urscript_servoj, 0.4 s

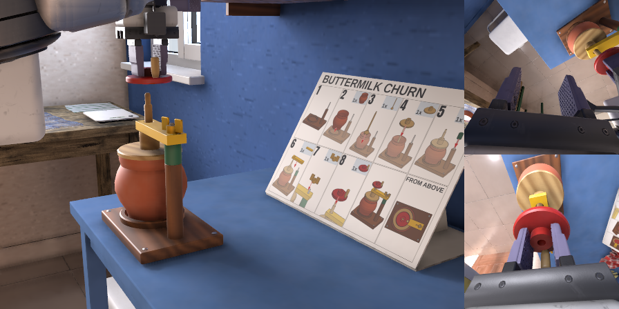R joints 103 1 -88 115 103 -87 24, 304 98 296, 0 -1 -100, 100 -1 0, 29. L joints 114 50 -89 114 112 -101 21, 435 226 406, 0 0 -100, -71 -71 0, 56. Torso joints 299. Camera -7 -741 373, 48 84 -25, 87 -49 0
servoj([1.8021, 0.0243, -1.5417, 2.0056, 1.7974, -1.5104, 0.4121]) # right
rq_move(177) # right
servoj([1.9909, 0.8795, -1.5551, 1.9901, 1.9578, -1.7668, 0.3659]) # left
rq_move(102) # left
set_torso([0.299])

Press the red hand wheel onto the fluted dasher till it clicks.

servoj([1.7809, 0.0085, -1.5628, 2.0089, 1.7674, -1.4927, 0.4141]) # right
rq_move(214) # right
